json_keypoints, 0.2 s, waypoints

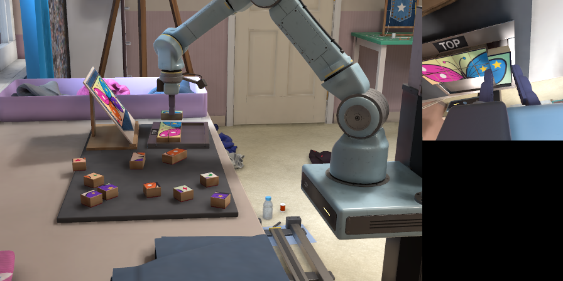R 540 -275 75, 0 0 -100, -10 -100 0, 31. Camera 625 1346 482, -12 -95 -30, -99 12 1
{"arm": {"points": [540.1, -275.0, 194.9, 542.5, -249.2, 74.9, 537.6, -300.0, 74.8]}}

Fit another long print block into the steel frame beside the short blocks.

{"arm": {"points": [538.8, -290.0, 180.1, 541.9, -253.6, 63.5, 537.7, -299.6, 58.3]}}
